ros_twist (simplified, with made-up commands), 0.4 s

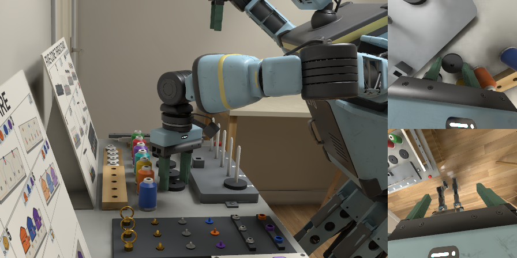R 406 -148 336, 0 0 -100, 0 -100 0, 110. L 527 338 15, 0 0 -100, 75 66 0, 48. Base. Camera 573 1288 383, -8 -96 -25, -100 7 7

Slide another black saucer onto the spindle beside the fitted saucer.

right_twist: {linear: {x: 0.000, y: 0.000, z: 0.000}, angular: {x: 0.00, y: 0.00, z: 0.00}}
right_gripper: {position: 0.110}
left_twist: {linear: {x: -0.009, y: -0.002, z: 0.139}, angular: {x: 0.00, y: 0.00, z: 0.00}}
left_gripper: {position: 0.038}
cmd_vel: {linear: {x: 0.000, y: 0.000}, angular: {z: 0.000}}
